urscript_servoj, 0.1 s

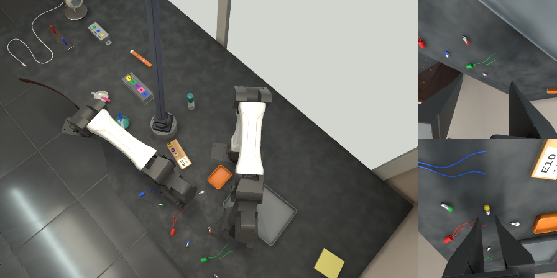R joints 65 34 75 57 89 3, 243 99 852, 9 23 -97, -88 47 3, 24. L joints -7 -15 121 47 80 -12, 336 313 917, 47 -12 -87, 15 99 -6, 75. Camera 430 252 1896, -35 -6 -93, -18 98 0
servoj([1.1285, 0.6017, 1.3024, 0.9868, 1.5504, 0.0499]) # right
rq_move(174) # right
servoj([-0.1232, -0.2692, 2.1083, 0.8243, 1.3941, -0.2134]) # left
rq_move(0) # left

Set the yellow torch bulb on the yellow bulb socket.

servoj([1.1285, 0.6318, 1.3025, 0.9587, 1.5537, 0.0578]) # right
